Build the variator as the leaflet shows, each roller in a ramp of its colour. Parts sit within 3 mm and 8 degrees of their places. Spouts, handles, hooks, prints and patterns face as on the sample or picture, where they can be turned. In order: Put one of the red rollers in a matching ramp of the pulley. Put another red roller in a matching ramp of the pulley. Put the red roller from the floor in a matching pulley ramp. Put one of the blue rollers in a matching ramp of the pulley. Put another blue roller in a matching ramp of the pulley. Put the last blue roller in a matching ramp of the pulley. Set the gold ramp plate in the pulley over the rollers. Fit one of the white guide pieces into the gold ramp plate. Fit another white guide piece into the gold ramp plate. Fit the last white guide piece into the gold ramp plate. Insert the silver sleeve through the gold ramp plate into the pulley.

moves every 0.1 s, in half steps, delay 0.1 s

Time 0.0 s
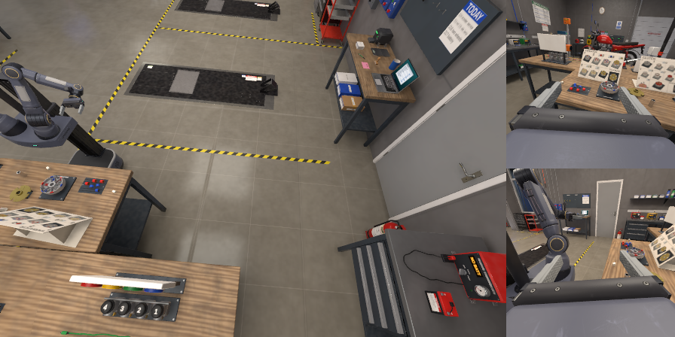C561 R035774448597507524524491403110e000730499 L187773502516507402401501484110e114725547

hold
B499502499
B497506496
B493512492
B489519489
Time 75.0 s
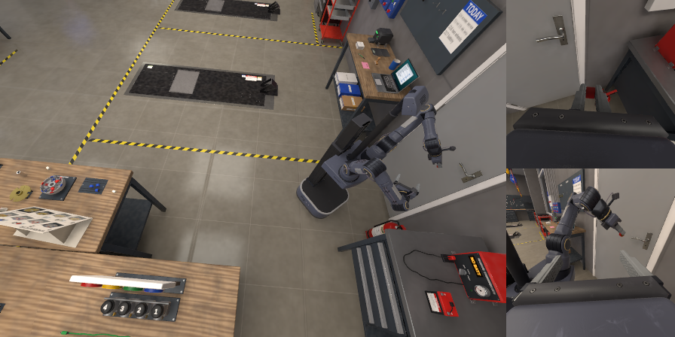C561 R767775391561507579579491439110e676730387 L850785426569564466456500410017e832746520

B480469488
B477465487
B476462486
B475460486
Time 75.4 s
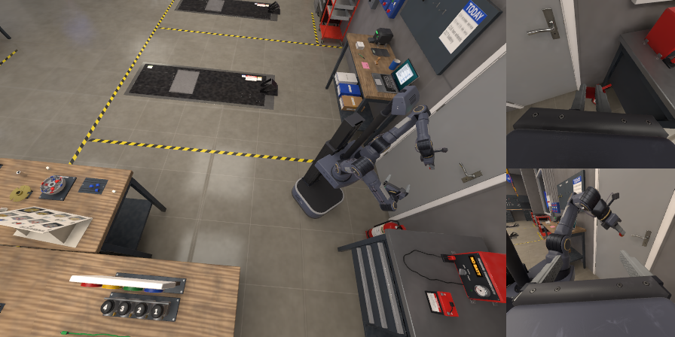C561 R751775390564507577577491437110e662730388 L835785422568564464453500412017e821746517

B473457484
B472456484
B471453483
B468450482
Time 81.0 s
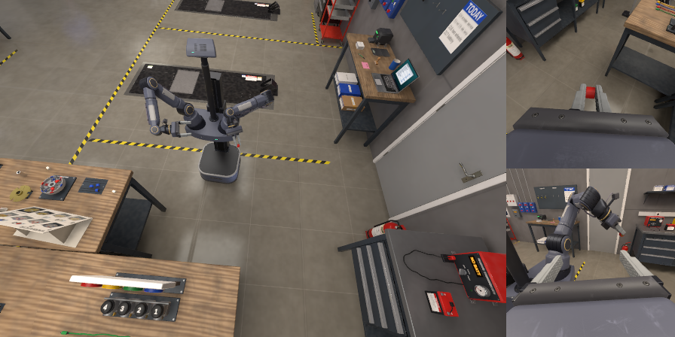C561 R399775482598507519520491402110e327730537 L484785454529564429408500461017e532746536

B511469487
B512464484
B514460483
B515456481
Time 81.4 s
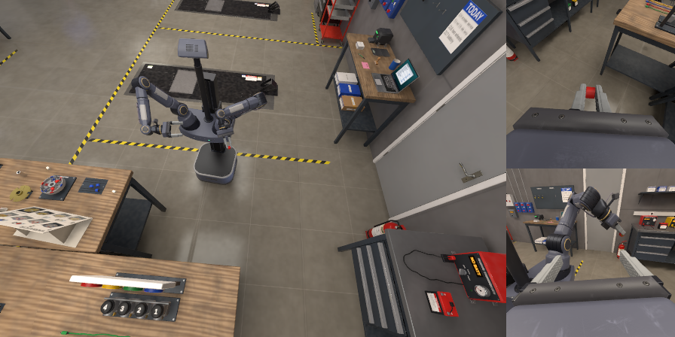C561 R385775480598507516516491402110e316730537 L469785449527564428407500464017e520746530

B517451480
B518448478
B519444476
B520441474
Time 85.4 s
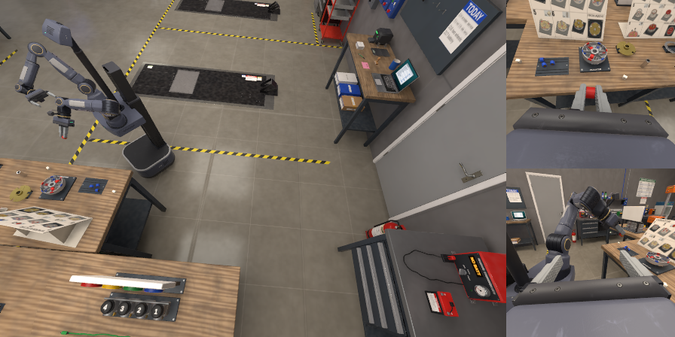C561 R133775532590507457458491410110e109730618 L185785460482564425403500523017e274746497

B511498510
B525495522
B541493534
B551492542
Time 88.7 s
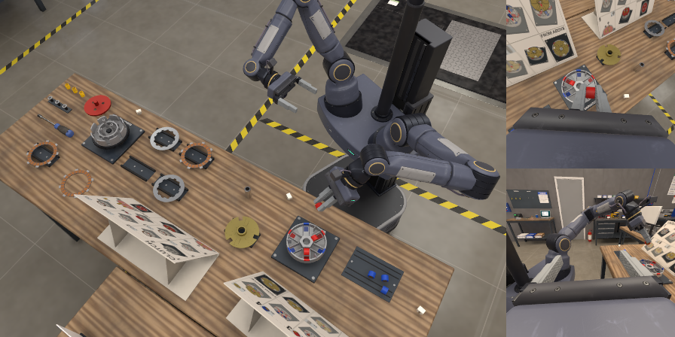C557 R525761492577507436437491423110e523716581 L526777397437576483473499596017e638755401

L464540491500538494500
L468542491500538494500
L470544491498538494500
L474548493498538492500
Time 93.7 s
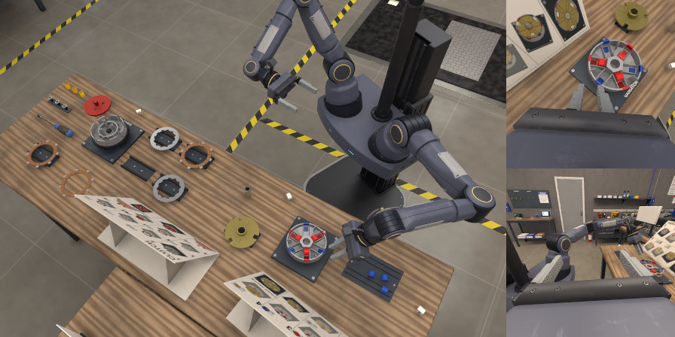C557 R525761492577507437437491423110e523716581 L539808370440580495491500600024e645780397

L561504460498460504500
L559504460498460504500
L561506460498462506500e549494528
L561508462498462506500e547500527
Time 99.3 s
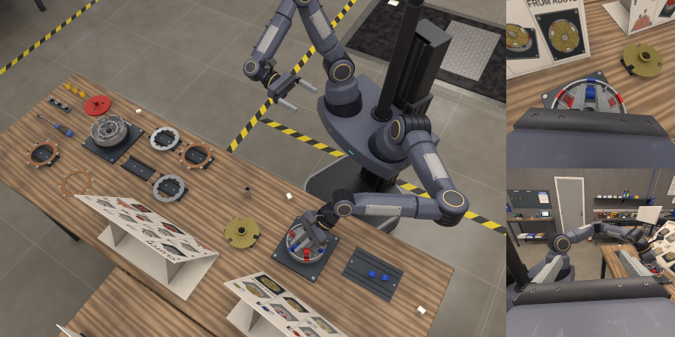C557 R525761492577507437437491423110e523716581 L509816380436570468456500590017e624776393

hold
L502498502500500502510
L500498502500500502507
L500498502500500500500
hold
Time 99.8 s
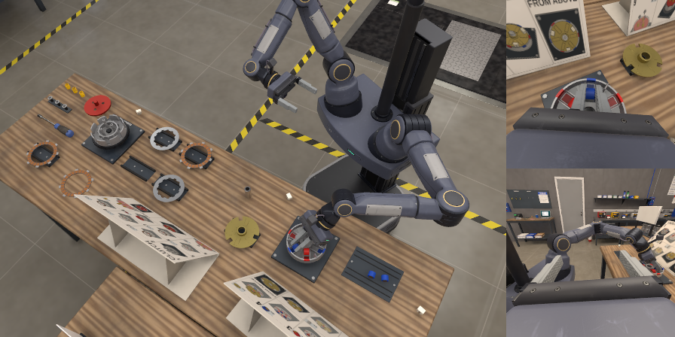C557 R525761492577507437437491423110e523716581 L509816380436570468456500590022e625777393

L502496502
L502480502e500500500
L508462498500502500500
L534462489500514496500
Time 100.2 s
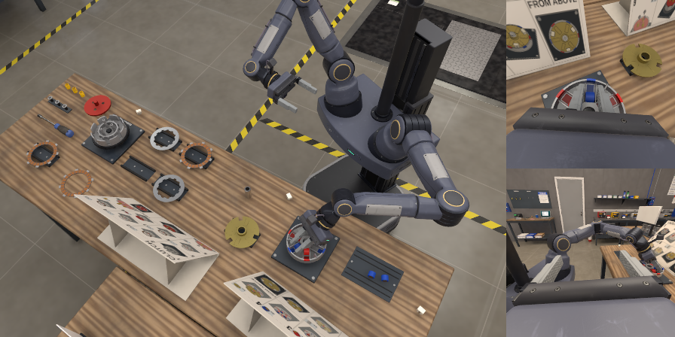C557 R525761492577507437437491423110e523716581 L509814380436570468456500590024e624776393

L565474478502528492500
L581486473504536492500e574518510
L583492473504536492500e566530510
L585496473502536490500e552532510
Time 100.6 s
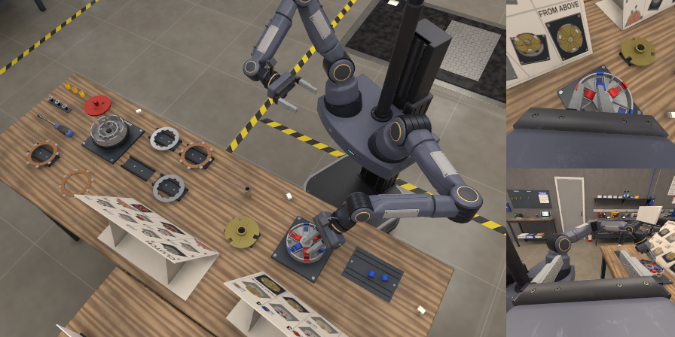C557 R525761492577507437437491423110e523716581 L520808376435573480471500596024e635775395

L583498475500536490500
L585504473500538490500
L583506475500536490500
L583510475498536490500
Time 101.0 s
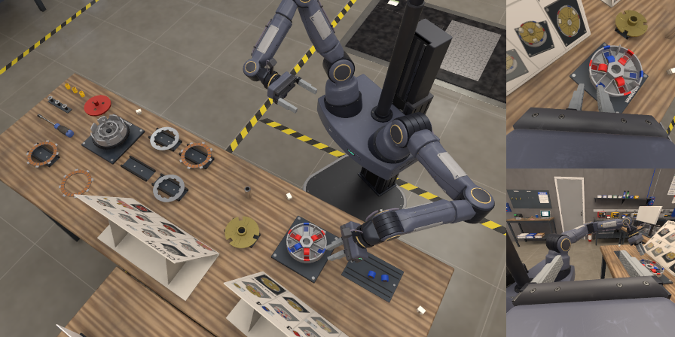C557 R525761492577507437437491423110e523716581 L538808370437578498497500600024e646781397

L583514475498536490500
L585520473498538490500
L581526475496536490500
L577538476496536490500
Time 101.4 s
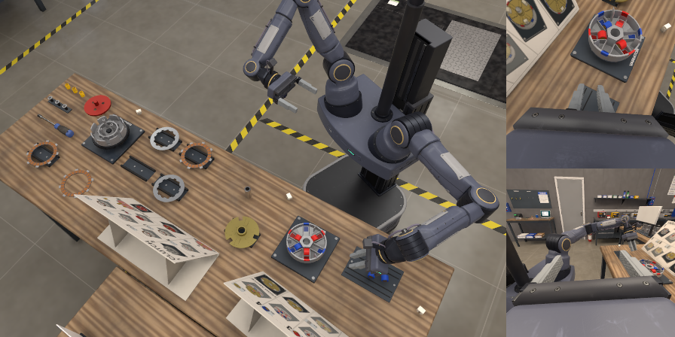C557 R525761492577507437437491423110e523716581 L555812364444582514523500597024e650784398

L569544482496534490500
L540528489496522494500
L514508498498508498500
hold
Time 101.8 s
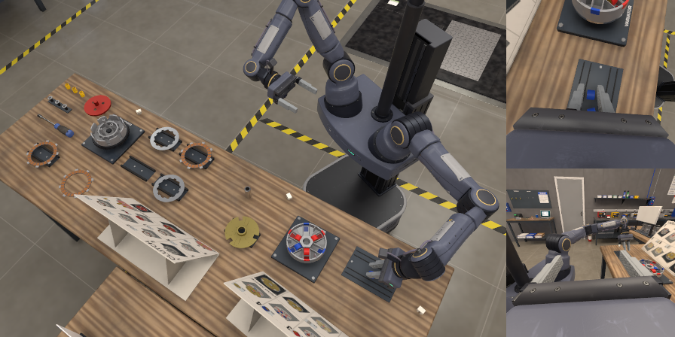C557 R525761492577507437437491423110e523716581 L569819359453585523545500590024e651787399

hold
L500498502
hold
L502506502
L504522504498502500500
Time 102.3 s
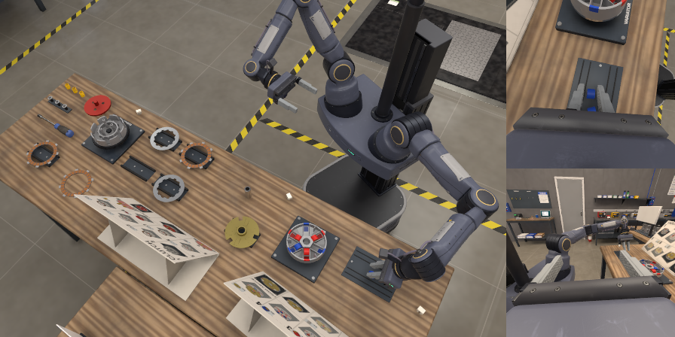C557 R525761492577507437437491423110e523716581 L568819359453585523545500590024e651787399

L504530506
L502528504
L500518502
hold
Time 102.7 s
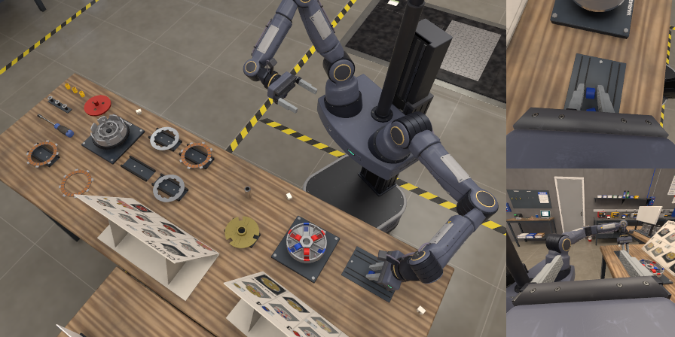C557 R525761492577507437437491423110e523716581 L569825360454586523545500589024e652789399

hold
L502498502
hold
L502498502500500500488
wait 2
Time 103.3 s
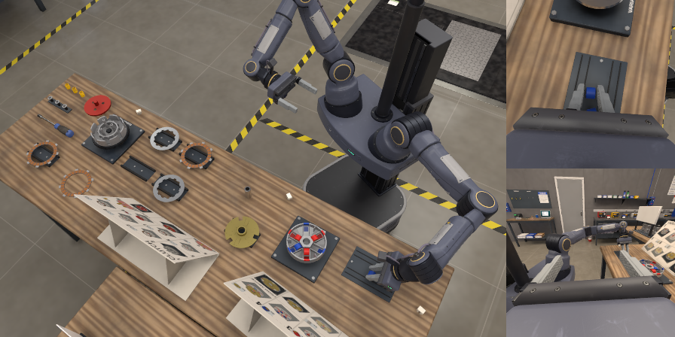C557 R525761492577507437437491423110e523716581 L569826360454586523545500589023e652790399

hold
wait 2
L500490504
L500474504
L490448508500502500500e486480494
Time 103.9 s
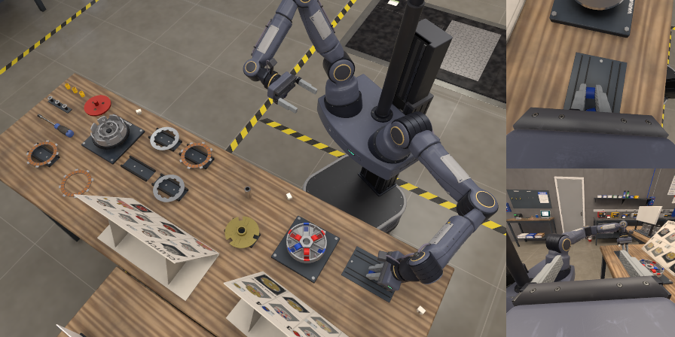C557 R525761492577507437437491423110e523716581 L569824360454586523545500589017e652789399

L474422515500504500500e470466487
L449414526500506498500
L429424536500506500500
L415442543500506500500
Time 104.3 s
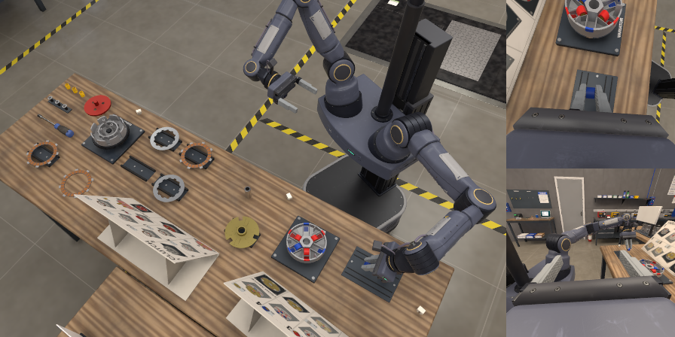C557 R525761492577507437437491423110e523716581 L561810364455586525548500588017e647783397

L408460547500506500500
L402476549500508500500
L402494549500506502500
L404514549500506502500
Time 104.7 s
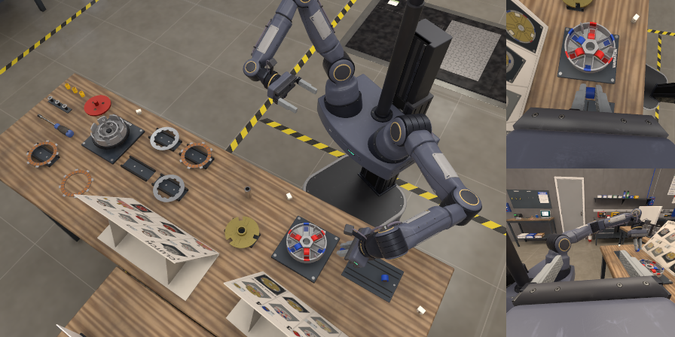C557 R525761492577507437437491423110e523716581 L539803374457586527553500585017e630778393

L413538545500506500500
L435540534500506500500
L469520517
hold
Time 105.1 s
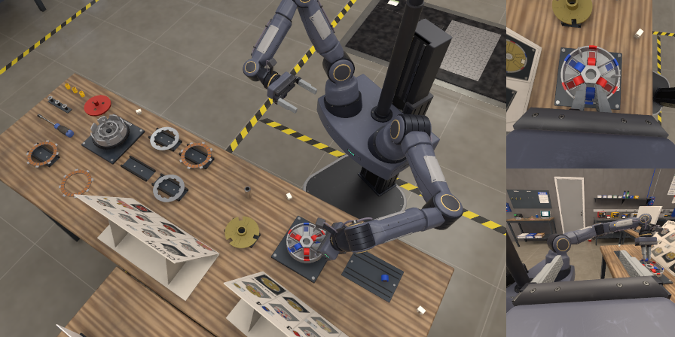C557 R525761492577507437437491423110e523716581 L525810381458586529556499583017e620781392

hold
hold
L502510500e502514500
L502524500498498500500e502524498
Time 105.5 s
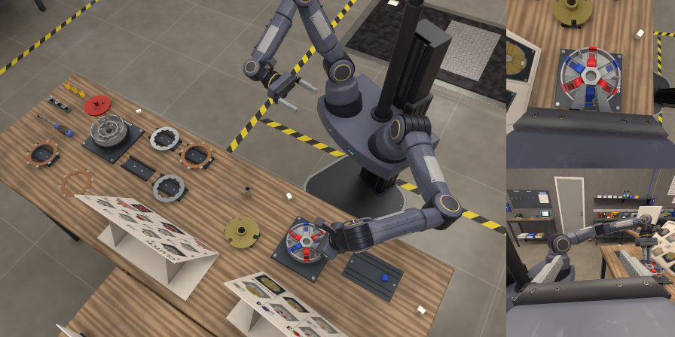C557 R525761492577507437437491423110e523716581 L525810381457586529556500583017e620781392

L504528502e504520498
L502522502
L502514502
hold
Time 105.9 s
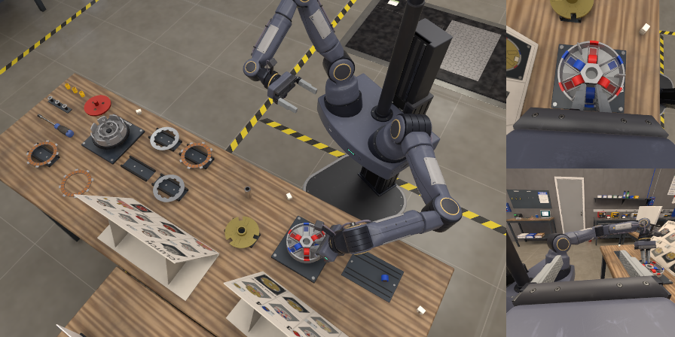C557 R525761492577507436437491423110e523716581 L526816380457586528555500583017e621785392

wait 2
L500496502500500502510
L500496502500500502507
L502498502
hold
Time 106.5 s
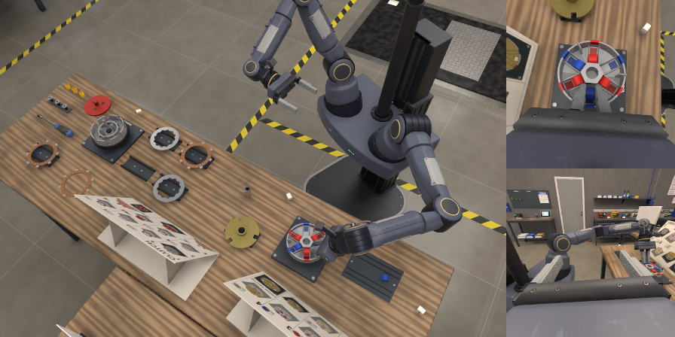C557 R525761492577507437437491423110e523716581 L526816380457586528555501583024e622785392

L502488502
L500470502
L522460493500496500500
L563464474500486500500
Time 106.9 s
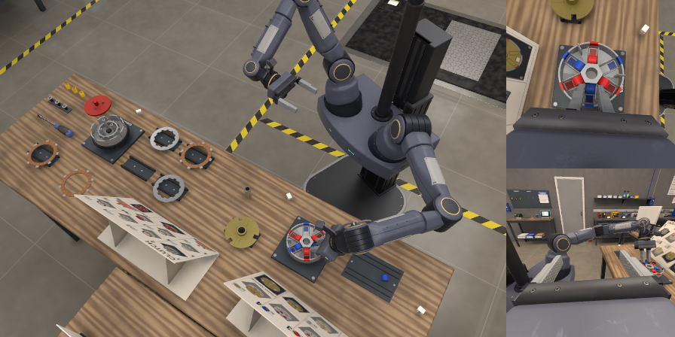C557 R525761492577507437437491423110e523716581 L526813380457586528555501583024e621784392

L597476457500478500500
L610488451500474500500
L603498455500476500500
L601506455500476500500
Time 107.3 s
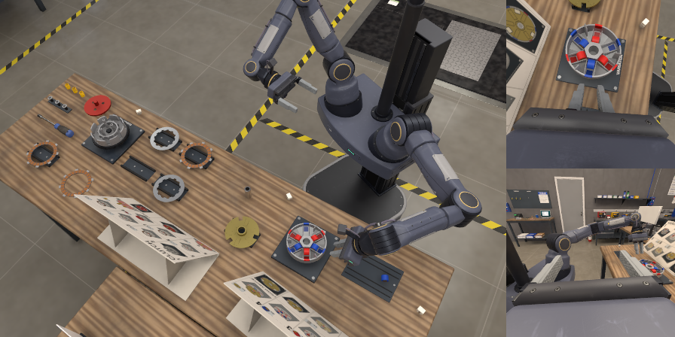C557 R525761492577507437437491423110e523716581 L546808371453586521541500591024e642780396

L601512455500476500500e575512526
L606520453500474500500
L599534455500476500500
L595550457500476500500
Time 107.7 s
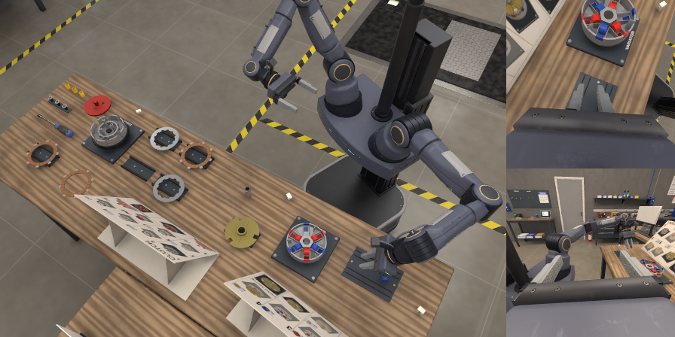C557 R525761492577507437437491423110e523716581 L564811363450585513526501596024e654782400

L569546470500480500500
L532524489
L508504500
L500498502500500498500
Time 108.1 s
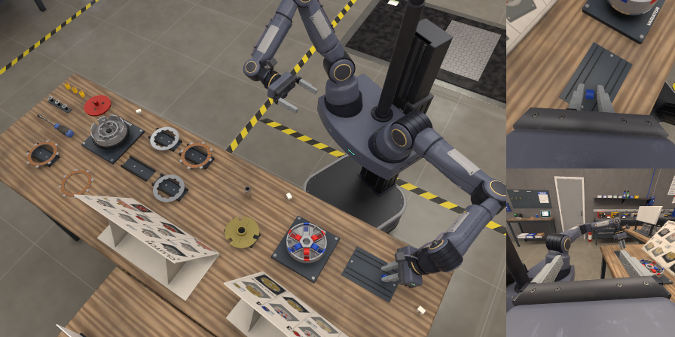C557 R525761492577507437437491423110e523716581 L578819356448585507513500599024e664786406

hold
hold
L504514502500504500500
L504528502500506500500
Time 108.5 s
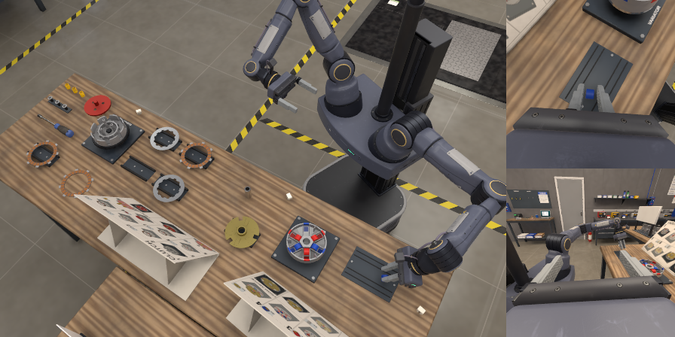C557 R525761492577507437437491423110e523716581 L578820356449586507513500599024e663786405

L504532502500506500500
L502524504
L500512504
hold
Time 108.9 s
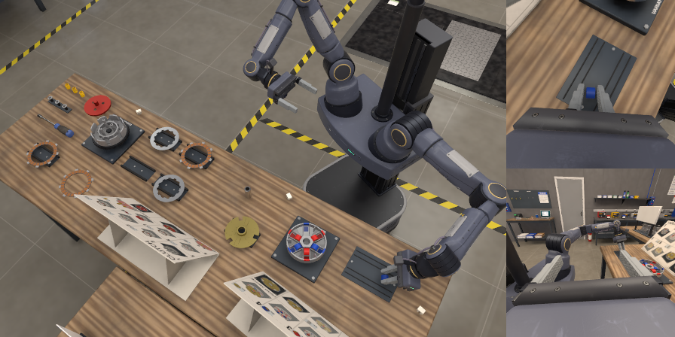C557 R525761492577507437437491423110e523716581 L579826356449586509517500599024e663789405

hold
hold
L502498502500500500488
hold
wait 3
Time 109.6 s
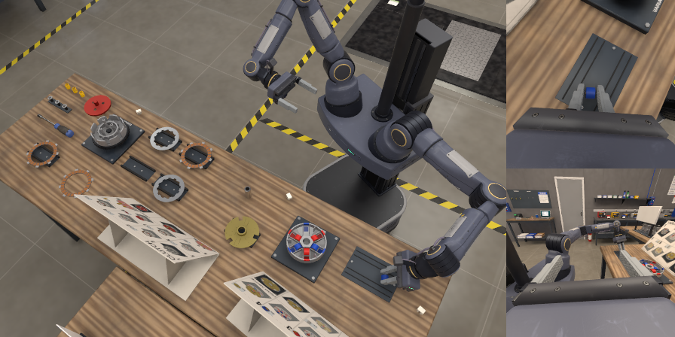C557 R525761492577507437437491423110e523716581 L579826356449586509517500599019e663789405

hold
L500490502
L500474502
L498456504500490502500
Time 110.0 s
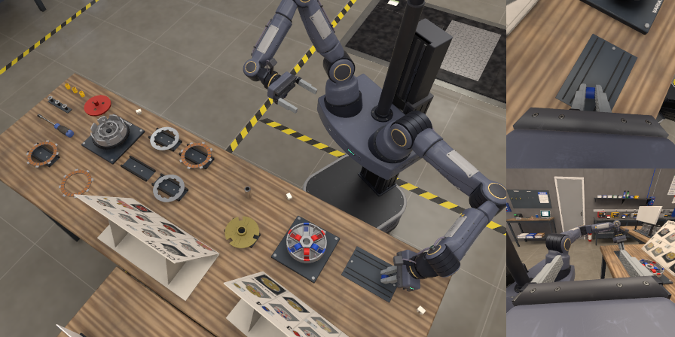C557 R525761492577507437437491423110e523716581 L579824356449586509517500599017e663788405

L494440506500476504500
L486432510500466504500e514466510
L475432517500462504500
L465442523500462506500
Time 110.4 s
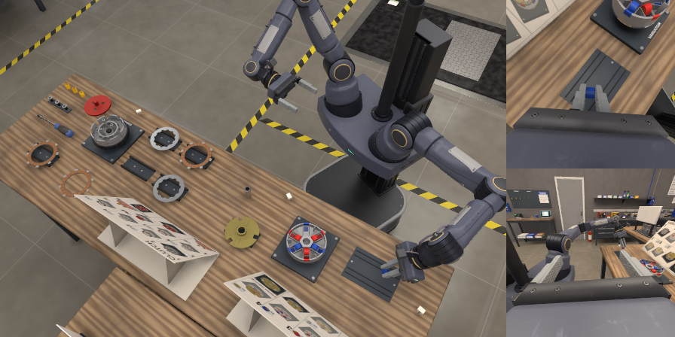C557 R525761492577507437437491423110e523716581 L576811358446584498495500600017e666781407

L459446527498462506500
L453454531498462506500
L449462532498462506500
L447468536500462506500
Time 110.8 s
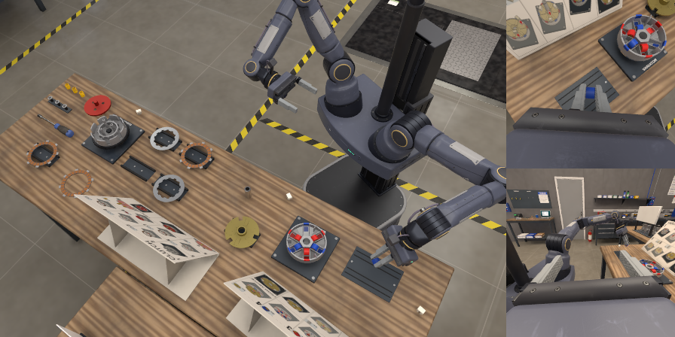C557 R525761492577507437437491423110e523716581 L566802363446582481468500595017e666770409

L445472536498462504500
L445478538498462504500e466440499
L445482538498462506500e456442497
L445486538498462506500e446438496
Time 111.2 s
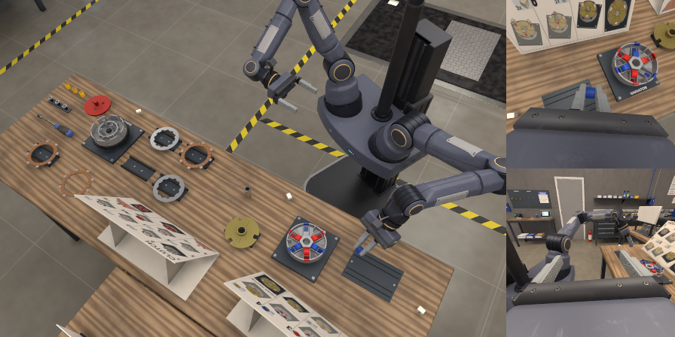C557 R525761492577507437437491423110e523716581 L554798370451580466443500582017e659758409

L443488538498460504500e434434496
L443494538498460504500e422442494
L443496540496460504500e412450491
L443500540496462504500e404462489
